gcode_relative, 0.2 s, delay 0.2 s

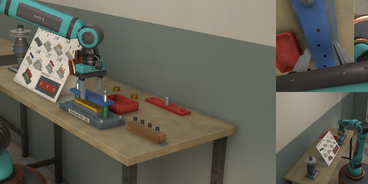R 305 -345 87, 0 0 -100, -99 14 0, 60. Base. Camera -795 -1626 590, 70 66 -28, 69 -72 3

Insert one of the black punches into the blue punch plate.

G91 G1 X-0.2 Y-2.0 Z20.0
